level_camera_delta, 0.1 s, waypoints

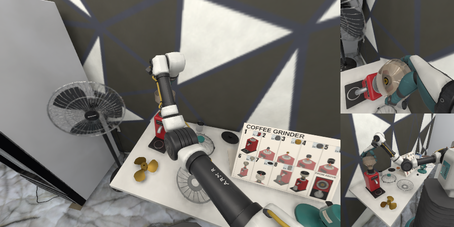R -29 304 579, 0 100 0, -32 0 95, 96, tips 16 -17 120, 21 111 121, 5 109 125, -12 104 122, -28 102 103. Base. Camera 641, 1 60 80, 100 -1 0

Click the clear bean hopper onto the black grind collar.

R500501500500501500500t497508502i500488504m500491502r501498501l500501499 B500500500
